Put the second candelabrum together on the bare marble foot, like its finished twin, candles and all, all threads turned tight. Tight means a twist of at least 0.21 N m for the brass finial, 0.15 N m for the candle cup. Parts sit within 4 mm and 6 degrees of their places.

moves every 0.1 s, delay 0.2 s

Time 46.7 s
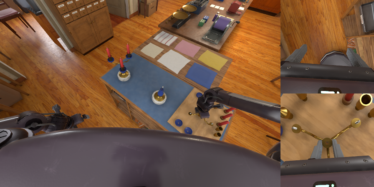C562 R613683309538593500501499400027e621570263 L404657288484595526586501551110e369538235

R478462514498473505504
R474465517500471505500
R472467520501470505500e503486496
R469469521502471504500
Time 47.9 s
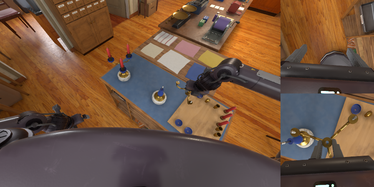C562 R575640333504595531596506471026e625555262 L404658288484595526586501551110e369538235

R454483518504471498500
R454493516503472499500
R456502513503474499500
R466513509503480499500
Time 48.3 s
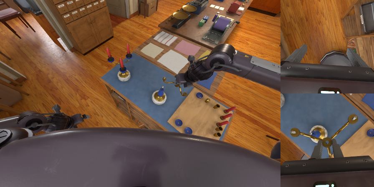C562 R556630342491593535599503517026e620552273 L404658288484595526586501551110e370538235

R477521505502486499500
R489520502
R498515500
R502508498500500500500
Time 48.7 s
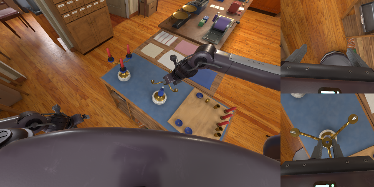C562 R540635347482592534588500547026e613556282 L404658288484595526586500551110e370538234

hold
hold
hold
hold
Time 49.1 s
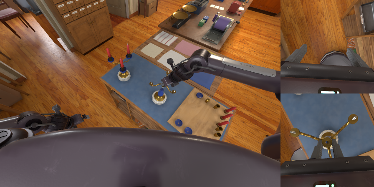C562 R539639347482592534588500548026e612558283 L404658288484595526586500551110e370538235

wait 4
R501499499501502500500
R502501498501506501500
R502502498501508501500
R501502498501508500500
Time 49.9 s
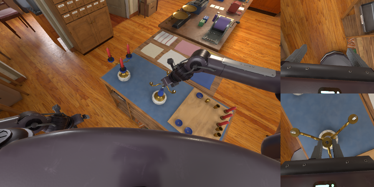C562 R539640347482592535589500546026e612558283 L404658288484595526586500551110e370538235

R500503498500506500500
R500504498500503500500
R501504499
R501504498
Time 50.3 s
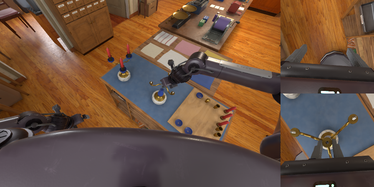C562 R540641347486592536593500537026e611559283 L404658288484595526586500551110e370538235

R501504498e498498502
R501504499
R501504499
R500504499
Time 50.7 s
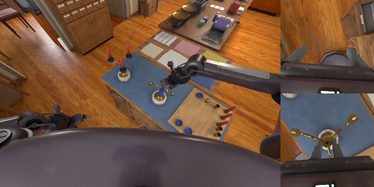C562 R540644347486592537593500536026e611559284 L404658288484595526586500551110e370538235

R500504499
R501504499
R501504498
R501504498
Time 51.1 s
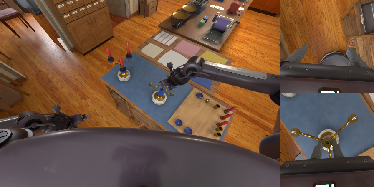C562 R539646347486592537593500536026e611560284 L404658288484595526586500551110e370538235

R501504499
R501504499
R501504499
R501504499
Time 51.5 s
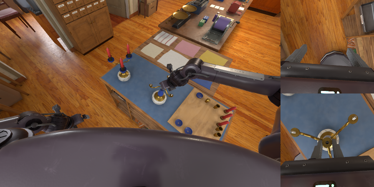C562 R540648347486592537593500536026e611561284 L404658288484595526586500551110e370538235

R501504499
R501504499
R501504499
R501504498
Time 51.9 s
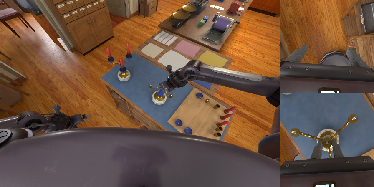C562 R540651347486592537593500536026e610562284 L404658288484595526586500551110e370538235

R501504499500500500517
hold
hold
hold
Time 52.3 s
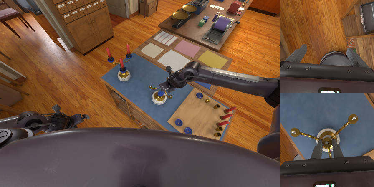C562 R540653347486592537593500536026e610563284 L404658288484595526586500551110e370538235

hold
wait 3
R502489494500500500505
R505479490
R516473489498503500500
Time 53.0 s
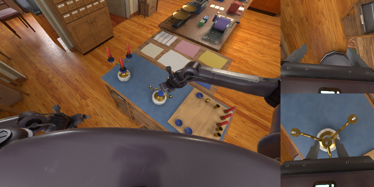C562 R540653347486592537593500536043e610563284 L404658288484595526586500551110e370538235

R527473489495505500500
R542480493493508501500
R555490497492510501500
R561500502492511501500
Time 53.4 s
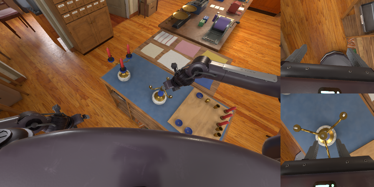C562 R546643343487593534594501533048e615558279 L404658288484595526586500551110e370538235

R562507505492511500500
R561513505492511500500e506497490
R560515505493511500500e503498495
R561516503493511500500e501500498
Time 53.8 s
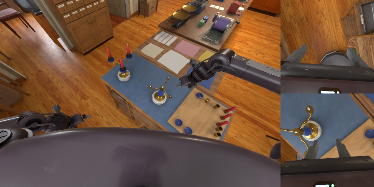C562 R568641343490596526598505519048e621556270 L404658288484595526586500551110e370538235

R560516501494511500500
R560517498494511499500
R560519495494512498500
R557522493494512498500
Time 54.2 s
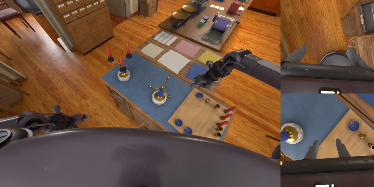C562 R598649345493599515600507499048e622555268 L404657288484595526586500551110e370538235

R554525490494511498500
R549529488494511498500
R542532487495510498500
R529532489497507498500
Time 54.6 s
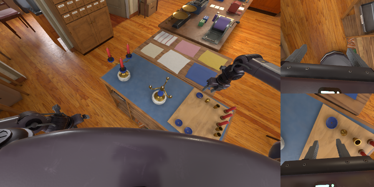C562 R620658343497600507598504483048e620559271 L404657288484595526586501551110e369538235

R517530493499504498500
R508523497
R502515498500501499500
R499507499
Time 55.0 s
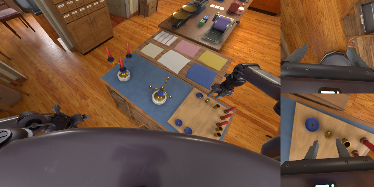C562 R637674338500600500595501470048e614567277 L404657288484595526586501551110e369538235

hold
R500499499
hold
R500500499
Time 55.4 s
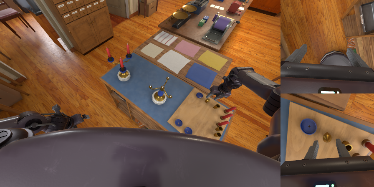C562 R637678338500600500595500469048e612570279 L404657288484595526586501551110e369538235

R499506499
R499513499
R499516499
R499515499500499500500
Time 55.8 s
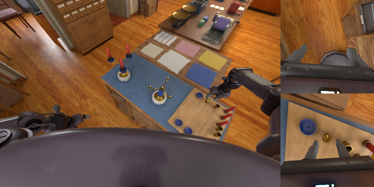C562 R637680338500600500595500469048e611571280 L404657288484595526586501551110e369538235

R500513499
R499511498500500500475
R499506499
R499503498
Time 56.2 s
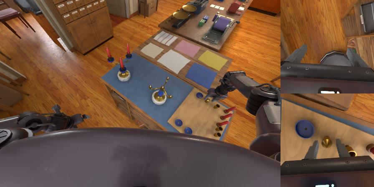C562 R637687338500600500595500470048e605576284 L404657288484595526586501551110e369538235

hold
hold
hold
hold
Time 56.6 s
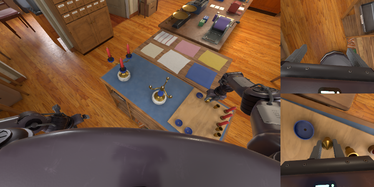C562 R637689338500600500595500470029e602579285 L404657288484595526586501551110e369538235

hold
R500499499501500500490
R500498499
R500492498500500500500
R499483500500499500500
R497472507500492500500
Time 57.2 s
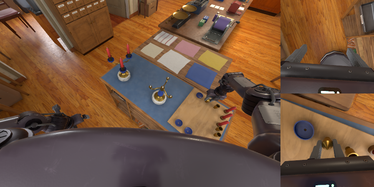C562 R637688338500600500595500470029e603578284 L404657288484595526586501551110e369538235

R494465515500483500500
R488462522499477500500
R481462527499473500500
R474465530500471500500
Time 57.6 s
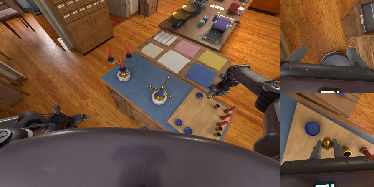C562 R636676344500600500599500487029e607571284 L404657288484595526586501551110e369538235

R468469529501470500500
R461471527501470499500
R455473525502471499500
R450474521502471499500
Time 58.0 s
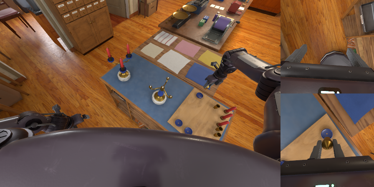C562 R624662357500600501595499531029e603562290 L404657288484595526586501551110e369538234

R447475517502471499500
R443474513503471498500
R442474506504472498500e497476503
R443472499504473499500e500477500
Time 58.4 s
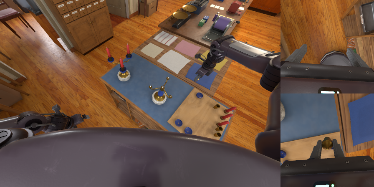C562 R601650367501600504572496570029e600553294 L404657288484595526586501551110e369538234

R445472493504474499500e500481499
R446473487503474498500e499482499
R445473483503474498500e496483501
R445478478501474498500e492483503
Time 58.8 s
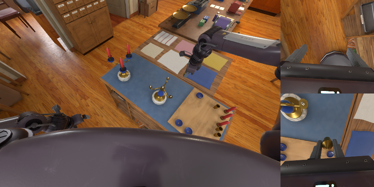C562 R576639366502599511537489592029e601543294 L404658288484595526586500551110e370538234

R446483474499474499500
R450493471495475499500
R456504470492477499500
R468514475492482499500
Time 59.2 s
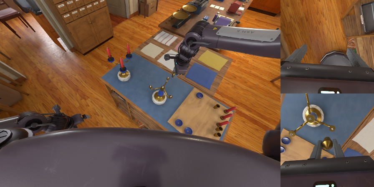C562 R552630356499599512497488599029e599536294 L404658288484595526586500551110e370538235

R480519482493488499500
R491519490495494500500
R499515496
R502508498
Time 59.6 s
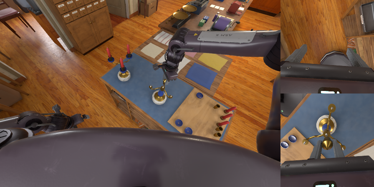C562 R540636347500600501474499597029e590537300 L405658288484595526586500551110e370538235

hold
hold
hold
R500500500
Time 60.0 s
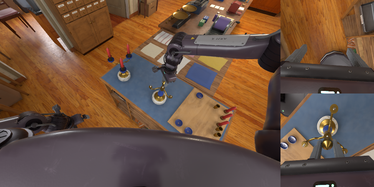C562 R539640347499600499473500596029e589539301 L404658288484595526586500551110e370538234

R501502500
R501504499501500500500
R501504499
R501504499
